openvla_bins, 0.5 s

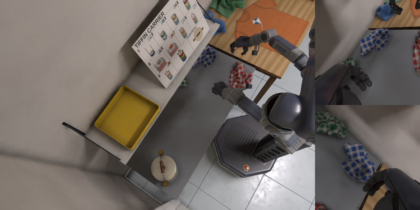R 506 -333 1480, 10 33 94, -89 -38 23, 44, tips 15 18 124, 24 77 125, 6 77 125, -10 40 66, -21 39 60. L 372 -69 1377, 13 35 93, 42 83 -37, 45, tips 15 -17 124, 24 -77 125, 6 -77 125, -10 -41 66, -22 -39 59. Base. Camera 1484, -13 -34 -93

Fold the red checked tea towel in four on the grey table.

137 121 140 128 139 146 120 128 128 128 128 128 128 128 129 128 128 128 128 128 128 128 170 86 179 131 136 153 116 128 127 128 128 129 128 128 128 128 128 128 128 128 128 128 128 128 128
